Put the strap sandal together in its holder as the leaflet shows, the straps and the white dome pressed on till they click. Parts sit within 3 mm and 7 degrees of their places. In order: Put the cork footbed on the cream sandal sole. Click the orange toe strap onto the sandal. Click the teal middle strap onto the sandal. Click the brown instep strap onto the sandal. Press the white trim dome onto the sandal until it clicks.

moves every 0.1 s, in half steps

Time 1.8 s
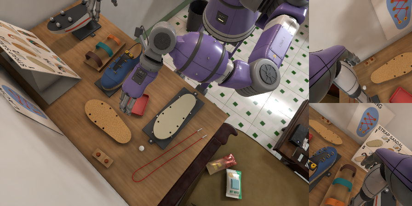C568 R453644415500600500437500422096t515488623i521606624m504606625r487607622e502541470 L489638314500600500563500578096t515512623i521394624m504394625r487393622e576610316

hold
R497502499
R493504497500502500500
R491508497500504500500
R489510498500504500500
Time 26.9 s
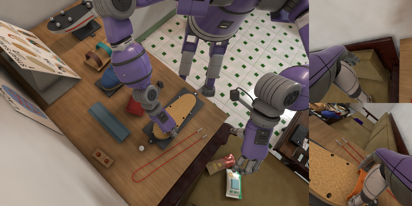C568 R520691302501600499573498432070t515501625i523585626m506586625r490542556e476588359 L567638271500600500508500600096t515512623i521394624m504394625r487393622e638610321

R497524502
hold
hold
R495510503503500501500t501514501i500495500m500495500r500501500
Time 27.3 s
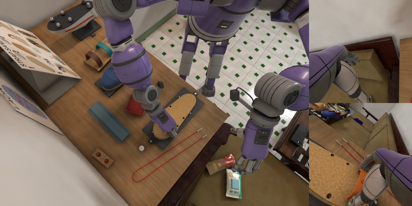C568 R520691302501600499573498432070t515500624i523585626m506585625r490542556e476588359 L568638271500600500508500600096t515512623i521394624m504394625r487393622e638610321

R495500503t500505501i500498500m500498500r500501500
R497498502t500499500i500499500m500499500r500499500
Rt500497500i499500500m500500499r500499500
Rt500497500i500501500m500501500
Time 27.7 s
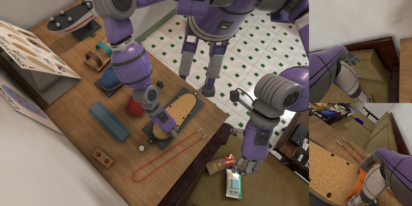C568 R520691302501600500573499432074t515499625i523587626m506588625r490542556e476587359 L567638270500600500507500600096t515512623i521394624m504394625r487393622e638610321

Rt500496500i500501500m500502500
Rt500494500i500506500m500507500r500500502
Rt500496500i500511500m500511500r500499505
Rt500500499m500508500r500499505
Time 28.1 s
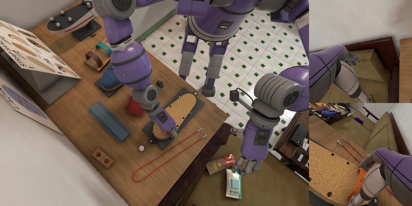C568 R520691302501600500573499432089t515493624i524597626m506596625r490541559e476587359 L567638270500600500508500600096t515512623i521394624m504394625r487393622e638610321

R500498500t500501500i500506500m500506500r500499506
R500488500t500496499i500504500m500507500r500499505
R500478500i500504499
R500468500i500503499r500500502
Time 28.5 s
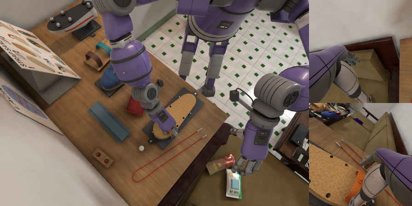C568 R519687302501600500573499432096t515490624i524602626m506604625r490540565e476585360 L567638270500600500508500600096t515512623i521394624m504394625r487393622e638610321

R496460505m500501500
R481448525r500500501
R461440553500498500500e475454570
R442446575500496500500e462460598
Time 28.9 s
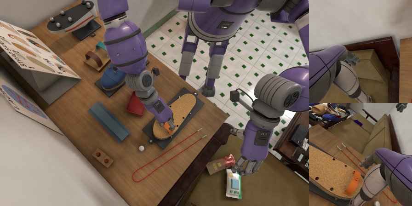C568 R513676310501600499574499432096t515489624i523600626m506604625r490540566e473576369 L567638270500600500508500600096t515512623i521394624m504394625r487393622e638610321

R430456593503494501500e462468612
R425466601503494501500e468476620
R423474604503494501500
R421478606503494501500
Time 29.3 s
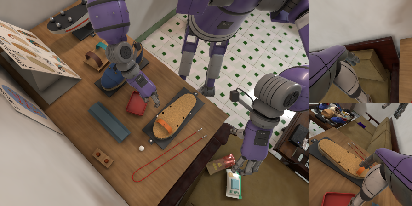C568 R497669331501600499576498435096t515489624i523599626m506604625r490540566e466571395 L567638270500600500508500600096t515512623i521394624m504394625r487393622e638610321

R423482604503494501500
R420484607503494501500
R421486606
R418486608502496503500
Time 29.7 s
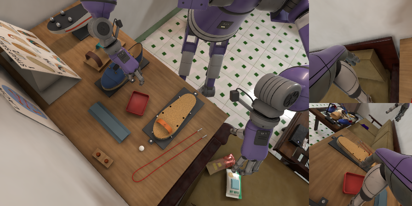C568 R481665353501600499578498438096t515489624i523599626m506604625r490540566e467568417 L567638270500600500508500600096t515512623i521394624m504394625r487393622e638610321

R418486608502494503500
R420488607503494501500
R418492608503494501500
R420500607503494501500
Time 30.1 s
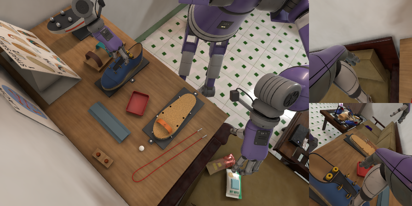C568 R464663376501600499581499441096t515489624i523599626m506604625r490540566e472565430 L567638270500600500508500600096t515512623i521394624m504394625r487393622e638610321

R419508609503494501500
R421522608
R425538601501496502500
R437560583502494503500e476552507
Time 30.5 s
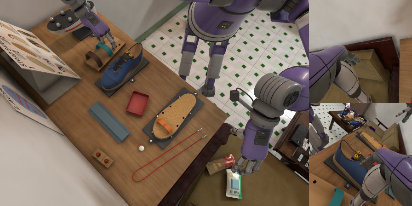C568 R448669397501600499583499444096t515489624i523599626m506604625r490540566e471570435 L567638270500600500508500600096t515512623i521394624m504394625r487393622e638610321

R451576564
R472568538
R487546516
R496524505
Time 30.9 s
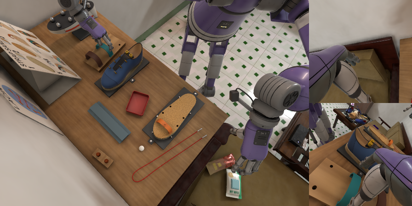C568 R443681404500600500584499445096t515489624i523599626m506604625r490540566e466581433 L567638270500600500508500600096t515512623i521394624m504394625r487393622e638610321

hold
hold
hold
R499512498500498500500
R499528498
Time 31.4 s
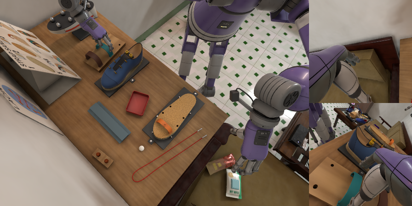C568 R443682404500600500584500445096t515489624i523599626m506604625r490540566e466582433 L567638270500600500508500600096t515512623i521394624m504394625r487393622e638610321

R499542498
R500548500
R500542500
R500530500
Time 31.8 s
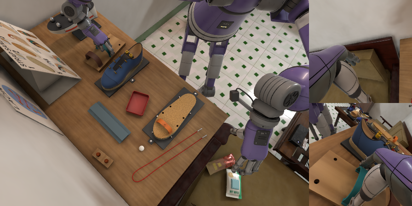C568 R443692404500600500584500446096t515489624i523599626m506604625r490540566e463588430 L567638270500600500508500600096t515512623i521394624m504394625r487393622e638610321

R500514500
hold
Ri500505498
Ri500506498
Rt500505501i500505498m500497500
Rt500507501m500495500
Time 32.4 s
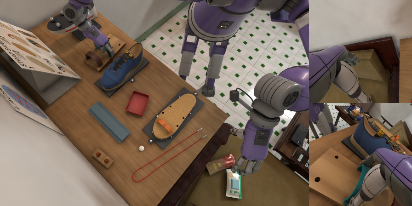C568 R442694404500600500584500446096t515490624i523602626m506604625r490540566e462589429 L567638270500600500508500600096t515512623i521394624m504394625r487393622e638610321

Rt500507501i500502499m500495500
Rt500501500m500495500
Rt500499500m500495500
Rm500495500
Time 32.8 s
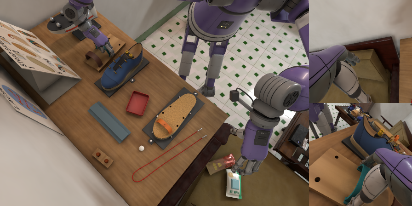C568 R443694404500600500584500446092t515493624i523601626m506597625r490540566e462589429 L567638270500600500508500600096t515512623i521394624m504394625r487393622e638610321

Rm500495500
Rt500505501i501502499m500499500
Rt500513502i500499500m500497500r500500498
Rt500520503i500496501m500493500r500500497
Rt500520502i500495501m500491500
Ri500495501m500490500r500500497
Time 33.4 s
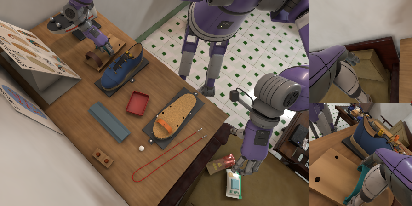C568 R443693404500600500584500446088t515495624i523599626m506596625r490540564e462589429 L567638270500600500508500600096t515512623i521394624m504394625r487393622e638610321

Rr500500497
Rt501519502
Rt501520502r500500497
hold
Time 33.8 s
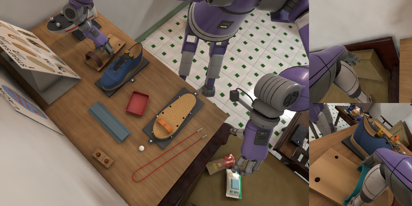C568 R443693404500600500584500446087t515494624i523598627m506595625r490540560e462589429 L567638270500600500508500600096t515512623i521394624m504394625r487393622e638610321

R500490500r500501497
R500478500
R498468501
R500462500r500501498
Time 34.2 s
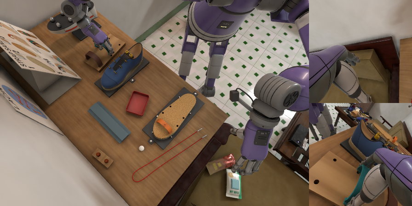C568 R442688404500600500584500446087t515494624i523598627m506595625r490541557e463586430 L567638270500600500508500600096t515512623i521394624m504394625r487393622e638610321

R502444496e518464519
R508424490e524452522
R523404477502502499500e534436523
R538400460502504499500
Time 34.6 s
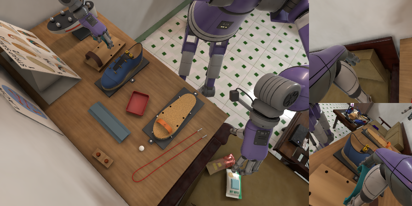C568 R446671400500600501583501445087t515494624i523598627m506595625r490542556e469576435 L567638270500600500507500600096t515512623i521394624m504394625r487393622e638610321

R554412440499506498500
R568432426499508498500
R579456413499508498500
R581476409499508498500
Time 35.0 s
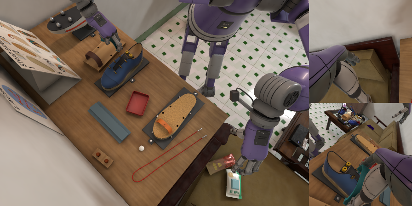C568 R461658384500600501581501441087t515494624i523598627m506595625r490542556e476562435 L567638270500600500507500600096t515512623i521394624m504394625r487393622e638610321

R585490407499508498500
R586500406499508498500
R585512407497506499500
R585518404497506499500
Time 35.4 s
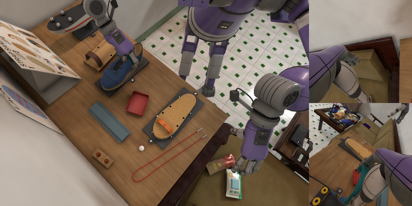C568 R480659364499600501577501437087t515494624i523598627m506595625r490542556e476559426 L567638270500600500507500600096t515512623i521394624m504394625r487393622e638610321

R584522406497506499500
R582526407497506499500
R582528407
R584528406497504499500
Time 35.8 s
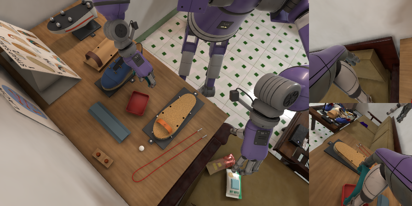C568 R498664344499600501576501435087t515494624i523598627m506595625r490542556e471561409 L567638270500600500507500600096t515512623i521394624m504394625r487393622e638610321

R582530404497504499500
R580532403497504499500
R576536408497504499500
R575542411
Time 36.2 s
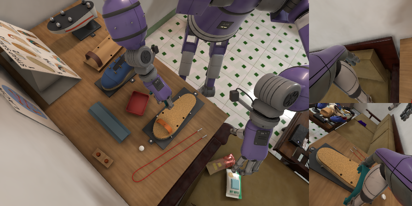C568 R516671324499600502574502433087t515494624i523598627m506595625r490542556e473565382 L567638270500600500507500600096t515512623i521394624m504394625r487393622e638610321

R568550418t502520503i499497501r500501500
R558556428496502498500
R537552451
R516538477
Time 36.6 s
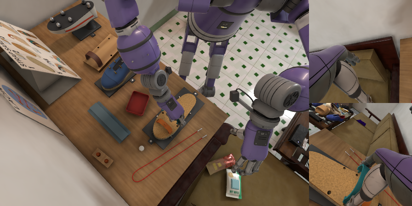C568 R527682312500600501574501433087t517495625i523599626m506596625r490543556e478575362 L567638270500600500507500600096t515512623i521394624m504394625r487393622e638610321

R502520492t499518502i500495501
R496508498
hold
hold
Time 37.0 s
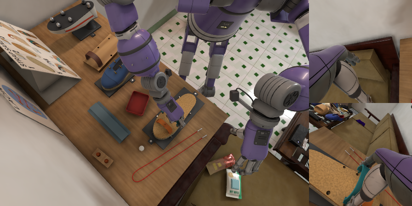C568 R527684311500600500574500432087t516495625i523599626m506596625r490543556e478578361 L567638270500600500508500600096t515512623i521394624m504394625r487393622e638610321

hold
hold
R499508498
R496516498502502499500
R496518498
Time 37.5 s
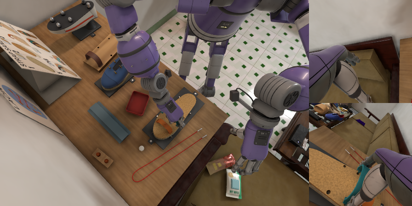C568 R526686311500600501573500432087t516495625i523599626m506596625r490543556e477580361 L567638270500600500508500600096t515512623i521394624m504394625r487393622e638610321

R500518500
R500518500
R500518500
R500518500
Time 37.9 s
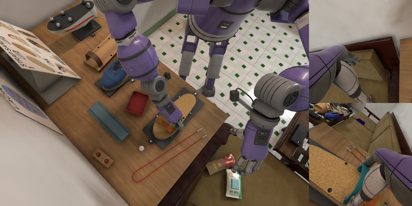C568 R526689311501600501573500432087t516495625i523599626m506596625r490543556e477583360 L567638270500600500508500600096t515512623i521394624m504394625r487393622e638610321

R500518500
R498518501
R498524501
R497524502500500500500
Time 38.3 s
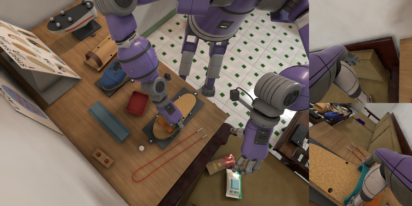C568 R527691311501600500573500432088t515493624i523598627m506594625r490543556e476585359 L567638271500600500508500600096t515512623i521394624m504394625r487393622e638610321

hold
R497520502
hold
R497518502t500516502i500497501m500494500
R497508502t500505501i500499500m500498500
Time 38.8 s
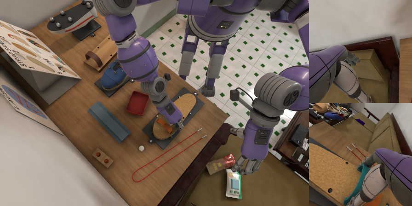C568 R527691311501600500573499432088t515493624i523598627m506595625r490543556e476585360 L568638271500600500508500600096t515512623i521394624m504394625r487393622e638610321

R497498502t500499500i500501500m500501500
R497496502t500498500i500501500m500501500
Rt500498500i500501500m500501500
R498498501t500498500m500502500
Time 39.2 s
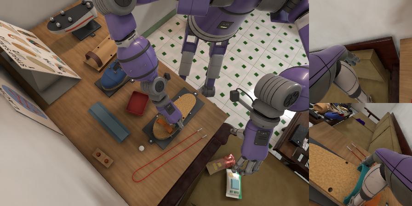C568 R526690311501600500573500432093t515491624i523600626m506598625r490543556e476584360 L567638270500600500507500600096t515512623i521394624m504394625r487393622e638610321

Rt500496499i500501500m500506500r500499502
Rt500497499i500503499m500511500r500499505
Ri500505498m500508500r500497506
R500498500t499503501i501502499m500500501r500498508
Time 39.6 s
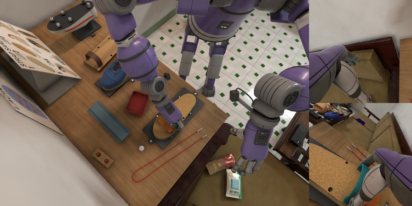C568 R526690311501600500573500432096t516488623i523604625m507607625r490541561e476584360 L567638270500600500508500600096t515512623i521394624m504394625r487393622e638610321

R500488500t499504501i500499500m500494500
R500478500t500503501i500499501m500496500
R500472500
R497466502
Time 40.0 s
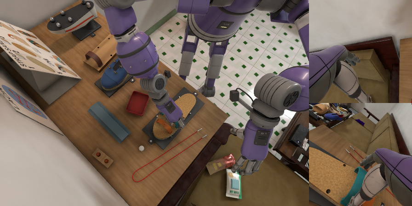C568 R526685311501600500573500432096t515491624i523603625m506602625r490540566e477581361 L567638270500600500508500600096t515512623i521394624m504394625r487393622e638610321

R482458509
R460452522500498500500
R429456541501496502500
R406464553501494502500e459480597
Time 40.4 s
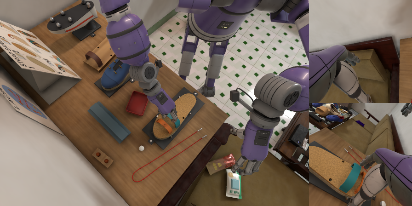C568 R515676317500600500574500433096t515491624i523603625m507602625r490540566e474572371 L567638270500600500508500600096t515512623i521394624m504394625r487393622e638610321

R395472563e457492608
R394480568503494501500e468498603
R395482570503494501500e478498597
R396482572501494502500e488496590
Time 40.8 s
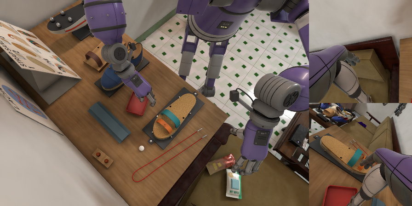C568 R492671332501600500577499436096t515491624i523603625m507602625r490540566e466572395 L567638270500600500508500600096t515512623i521394624m504394625r487393622e638610321

R400482574501494502500
R400484577503494501500
R399482580503494501500
R399482582
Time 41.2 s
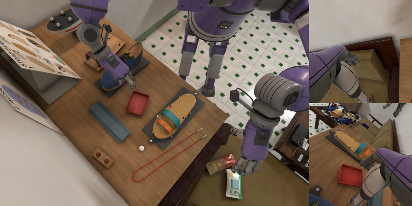C568 R471667348501600499579499439096t515491624i523603625m507602625r490540566e465571411 L567638270500600500508500600096t515512623i521394624m504394625r487393622e638610321

R403484582502496503500
R405486585502494503500
R406492590501494502500
R406498590503494501500
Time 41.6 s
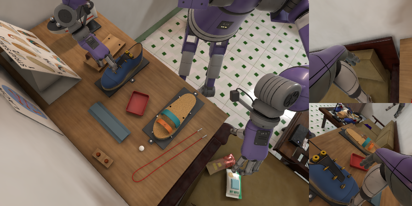C568 R451664366501600499582499442096t515491624i523603625m507602625r490540566e467570419 L567638270500600500508500600096t515512623i521394624m504394625r487393622e638610321

R410510589503494501500
R413522589501494502500
R430544578501496502500
R446560563
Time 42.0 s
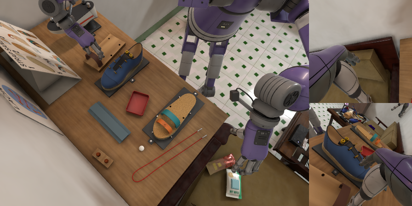C568 R435671384501600499583499445096t515491624i523603625m507602625r490540566e464578420 L567638270500600500508500600096t515512623i521394624m504394625r487393622e638610321

R467556537501498502500
R484542516
R495522503
hold
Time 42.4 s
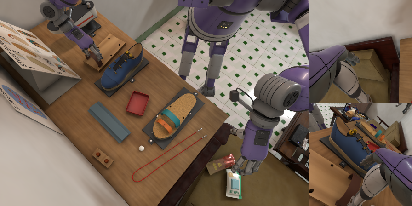C568 R431678387501600499584499446096t515491624i523603625m507602625r490540566e461586419 L567638270500600500508500600096t515512623i521394624m504394625r487393622e638610321

hold
hold
R500516500503500501500
R503532501
R503548501
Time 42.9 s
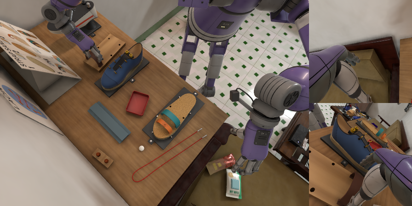C568 R432682387500600501584500446096t515491624i523603625m507602625r490540566e460588418 L567638270500600500508500600096t515512623i521394624m504394625r487393622e638610321

R500554500
R500550500
R500536500
R500518500
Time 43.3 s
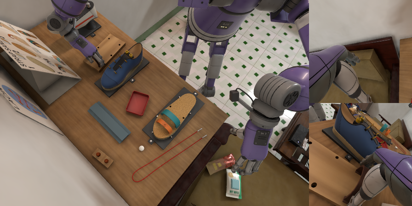C568 R432692387500600501584500446096t515491624i523603625m507602625r490540566e459595415 L567638270500600500508500600096t515512623i521394624m504394625r487393622e638610321

hold
hold
hold
Rt500505500i500495500m500495500
hold
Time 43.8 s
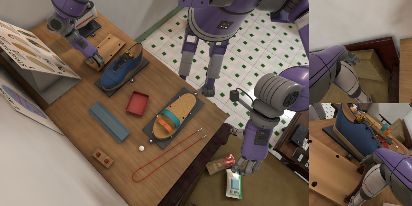C568 R432692387500600501584500446094t515492624i523601626m506602625r490540566e459595415 L567638270500600500508500600096t515512623i521394624m504394625r487393622e638610321

Rt500505500i500495500m500494500
Rt500504500i500496500m500495500
Rt500505500i500495500m500495500
Rt500505500i500495500m500495500
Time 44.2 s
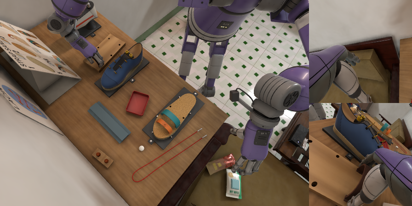C568 R432692387500600501584500446081t515498624i523595625m506595625r490540566e459595415 L567638270500600500508500600096t515512623i521394624m504394625r487393622e638610321

Rt499500500i500499500m500499500
Rt500507501i500498500m500497500
Rt500515501i500495501m500494500r500500497
Rt501521501i500492501m500491500
